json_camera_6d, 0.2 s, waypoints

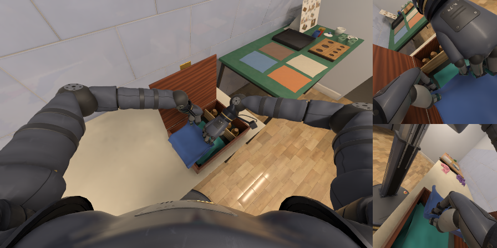R 119 86 640, -12 62 78, -78 42 -46, 0, tips 14 37 125, 20 51 126, 5 51 126, -12 48 122, -28 49 109. L 37 -5 701, -13 62 77, -78 41 -47, 0, tips 15 -36 125, 21 -50 126, 4 -48 125, -13 -47 121, -28 -49 109. Base. Head 0 57. Camera 708, 0 -54 -84
{"right": {"position": [0.119, 0.086, 0.640], "rotation": [0.608, 0.667, -0.431, -0.784, 0.419, -0.458], "gripper": 0.000, "thumb": [0.014, 0.037, 0.125], "index": [0.020, 0.051, 0.126], "middle": [0.005, 0.051, 0.126], "ring": [-0.012, 0.048, 0.122], "little": [-0.028, 0.049, 0.109]}, "left": {"position": [0.037, -0.005, 0.701], "rotation": [0.606, 0.666, -0.435, -0.785, 0.409, -0.465], "gripper": 0.000, "thumb": [0.015, -0.036, 0.125], "index": [0.021, -0.050, 0.126], "middle": [0.004, -0.048, 0.125], "ring": [-0.013, -0.047, 0.121], "little": [-0.028, -0.049, 0.109]}, "base": [0.000, 0.000, 0.000], "head": [-0.001, 0.999]}

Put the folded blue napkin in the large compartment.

{"right": {"position": [0.133, 0.087, 0.663], "rotation": [0.608, 0.665, -0.434, -0.781, 0.403, -0.477], "gripper": 0.000, "thumb": [0.018, 0.067, 0.111], "index": [0.019, 0.034, 0.119], "middle": [0.005, 0.041, 0.121], "ring": [-0.012, 0.047, 0.122], "little": [-0.028, 0.049, 0.109]}, "left": {"position": [0.050, -0.004, 0.723], "rotation": [0.606, 0.667, -0.434, -0.780, 0.390, -0.490], "gripper": 0.000, "thumb": [0.018, -0.067, 0.111], "index": [0.019, -0.031, 0.117], "middle": [0.005, -0.041, 0.121], "ring": [-0.013, -0.047, 0.121], "little": [-0.028, -0.050, 0.109]}, "base": [0.000, 0.000, 0.000], "head": [0.000, 0.999]}
